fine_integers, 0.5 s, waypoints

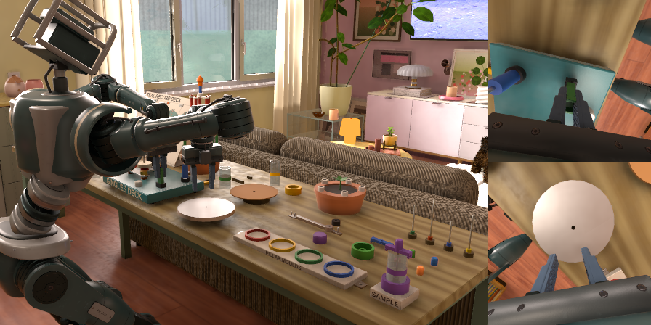R 338 -211 112, 1 0 -100, 91 -42 1, 40. L 362 48 87, 0 1 -100, -100 4 0, 12. Base. Camera -532 -1308 562, 66 70 -26, 73 -69 0
33788,-21111,11186,26374,16937,110,3961,36170,4815,8689,-21740,22579,24,1221,0,0,0

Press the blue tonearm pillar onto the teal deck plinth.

33923,-21116,11157,26386,16944,80,3961,36265,4875,8589,-21808,22652,27,0,22,-6,-4
